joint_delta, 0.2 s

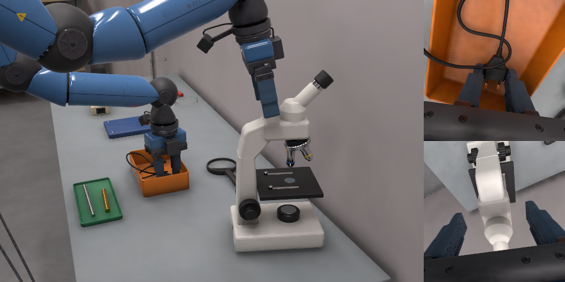R joints -27 45 61 -6 -96 28, 656 56 1103, 20 -1 -98, 3 100 0, 88. L joints 13 7 73 0 -80 -79, 455 303 826, 0 0 -100, 91 42 0, 33. Torso joints 835. Base. Camera 488 -797 1411, 7 91 -41, 100 -9 -3

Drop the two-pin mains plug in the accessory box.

L500500499500501488511
